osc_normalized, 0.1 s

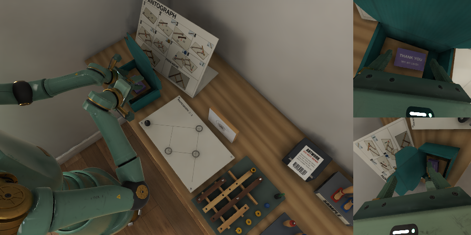R 531 -108 210, 76 14 -63, -64 19 -74, 84. L 605 12 73, 61 -14 -78, -21 -98 1, 99. Base. Camera 267 -565 955, 31 30 -90, 60 -79 -6

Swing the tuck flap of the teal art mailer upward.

[0.003, 0.002, 0.005, -0.001, 0.007, 0.000, -0.53, 0.000, 0.038, 0.065, -0.077, 0.046, 0.065, -0.59, 0.000, 0.000, 0.000]
